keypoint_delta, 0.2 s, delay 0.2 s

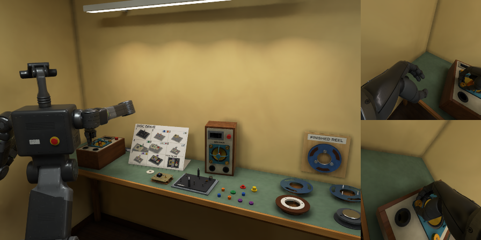R -681 682 1922, 0 100 0, -20 0 98, 14, tips 15 33 124, 24 62 125, 6 62 125, -10 42 56, -22 42 51. L -887 615 1845, 64 71 30, 42 0 -91, 29, tips 15 -25 124, 24 -68 125, 6 -69 126, -10 -40 66, -21 -39 60. Base. Camera 836, -1 26 96, 100 2 0

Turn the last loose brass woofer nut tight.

R499499500482500517518500484t502511497i499493498m500495498r500501500l501499501 L499500500502500496498500504t500501500m500500500r500500499l500500500
